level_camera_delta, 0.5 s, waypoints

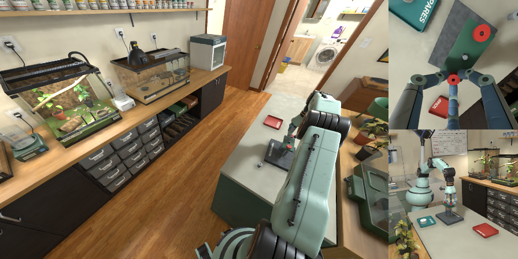R 608 582 561, 0 100 -1, -83 0 56, 20, tips 0 -18 146, 17 8 147, -15 9 146. Base. Camera 739, 0 69 73, 100 0 0

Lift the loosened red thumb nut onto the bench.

R490473505500508500485t500510495i486491492m513494493 B500500500
